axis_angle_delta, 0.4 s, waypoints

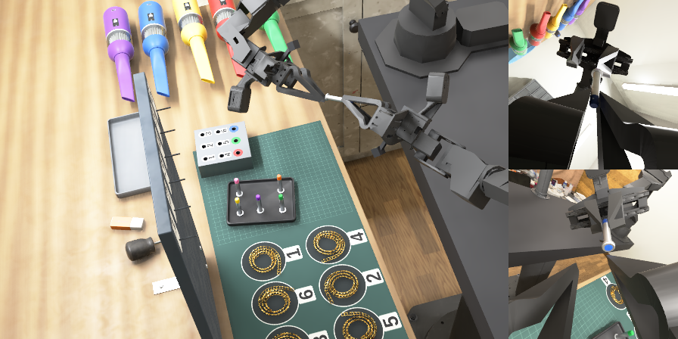R 365 -192 159, -63 72 -28, 37 60 71, 30. L 316 -150 183, 63 -76 12, 47 50 73, 7. Camera 517 615 989, -2 -63 -78, -98 16 -11

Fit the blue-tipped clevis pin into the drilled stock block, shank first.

right position: -0.6 1.1 1.6; rotation: 0.07 0.27 -0.96 8.0
left position: 0.0 0.0 0.0; gripper: 0.0
